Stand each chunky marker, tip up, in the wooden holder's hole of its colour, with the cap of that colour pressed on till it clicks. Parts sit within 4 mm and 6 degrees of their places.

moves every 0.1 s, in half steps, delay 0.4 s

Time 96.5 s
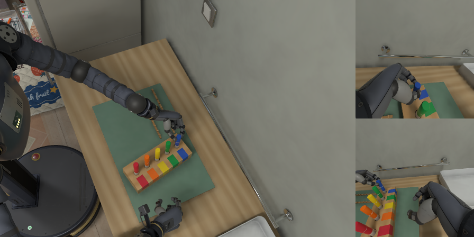C562 R512781316488574567598499519017t515525624i515569626m507544574r490540566l478539560e425739242 L524788379538573443418499443007t515470624i516441625m507455563r490457555l478458551e422774440

R436486571484510490500 L495492509t500505500i499493500m500500502r500502504l500501504
R439486566484510490500 L481472535498500498500t500501500m499501507l500501503e488496538
R448490559486508490500 L465462564m499500507r500502507l501502506e474496565
R464496544491506491500 L453472588i500499500m500500504l500501503e458498581
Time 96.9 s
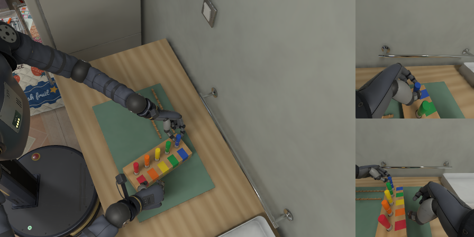C562 R498778330498581558599493514017t515525624i515569626m507544574r490540566l478539560e422734238 L523788379538574444418499443011t515473624i516438626m507455563r490457555l478458551e422774440

R478500528 L447486603m500500502r500500502l500500503e443498588
R490502512498502498500 L446496608m500500502r500500502l500500502e431492590
L447500603r500501503e428484586
L452502595t500501501m500500502e431478578
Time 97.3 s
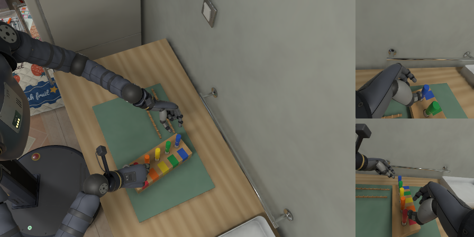C562 R486776344507587549599487508017t515525624i515569626m507544574r490540566l478539560e426741243 L518782389538573443418499443017t515475624i515431626m506456569r490459561l478460556e419773447

L460502581m500500502r500500502l501500501
L471500559m500500502
L484500537m500500502
L492500515l500501501
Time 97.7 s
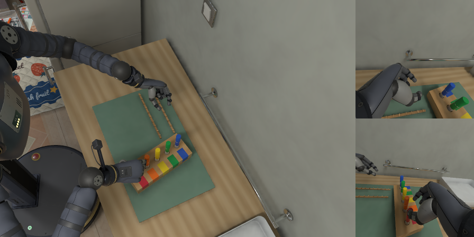C562 R484776346510588547599485507017t515525624i515569626m507544574r490540566l478539560e427744245 L506781412538573443418499443016t515475624i515431626m506456571r490460565l478460558e405772467

hold
hold
hold
Rt508503501i500507500m499500502
